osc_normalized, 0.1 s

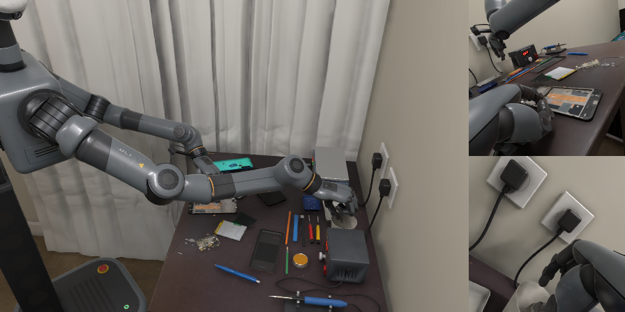R 683 -655 834, 23 -29 -93, 57 -74 37, 12, tips 16 23 124, 25 60 122, 6 44 75, -13 40 67. L 475 -232 732, -28 -29 -92, -24 94 -22, 0, tips 36 -78 95, 30 -110 121, 6 -40 65, -13 -37 59. Camera -87 -1131 1620, 50 66 -57, 79 -61 0

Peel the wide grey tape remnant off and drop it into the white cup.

[0.000, 0.000, 0.000, 0.000, 0.000, 0.000, 0.86, 0.000, 0.000, 0.000, -0.002, -0.026, -0.016, 0.000, 0.000, 0.000, 0.000, 0.000, 0.000, 0.000, 0.000, 0.000, 0.000, 0.000, 0.000, 1.00, 0.000, 0.000, 0.000, 0.000, 0.000, 0.000, 0.000, 0.000, 0.000, 0.000, 0.000, 0.000]
